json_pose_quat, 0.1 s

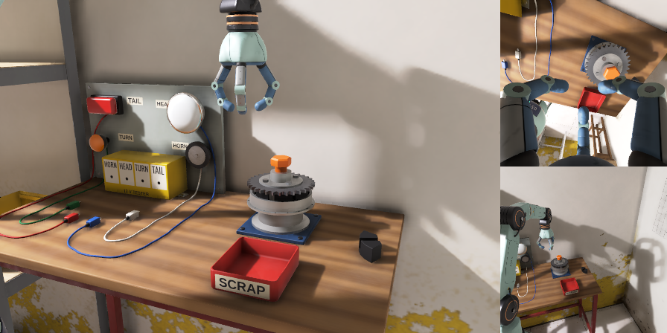R 505 -79 238, 0 -1 -100, 13 -99 1, 48, tips 0 -33 135, 28 16 133, -27 16 133. Camera -100 -648 365, 71 65 -28, 67 -74 -1
{"arm": {"position": [0.505, -0.079, 0.238], "rotation": [0.003, 0.998, 0.067, -0.002], "gripper": 0.048, "thumb": [0.000, -0.033, 0.135], "index": [0.028, 0.016, 0.133], "middle": [-0.027, 0.016, 0.133]}}

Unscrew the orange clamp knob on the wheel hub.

{"arm": {"position": [0.519, -0.105, 0.233], "rotation": [0.006, 0.994, -0.107, 0.000], "gripper": 0.051, "index": [0.029, 0.017, 0.134], "middle": [-0.029, 0.016, 0.134]}}
